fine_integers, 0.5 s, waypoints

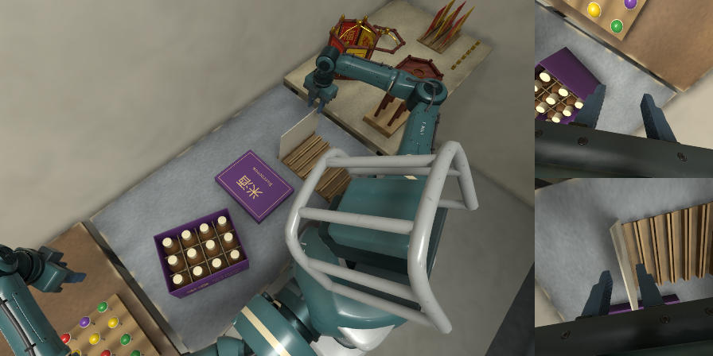R 456 -435 207, 0 0 -100, -100 0 0, 33. L 485 448 285, 5 -14 -99, 94 34 0, 48. Base. Camera 89 227 1008, 31 -36 -88, -71 -71 4
45579,-43530,20685,22156,-22251,-32,3256,48523,44820,28471,17347,24708,-1307,4755,0,0,0

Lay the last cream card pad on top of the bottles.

45532,-43209,17708,22163,-22263,-28,3256,48500,44824,28496,17345,24712,-1339,4755,-6,17,-1
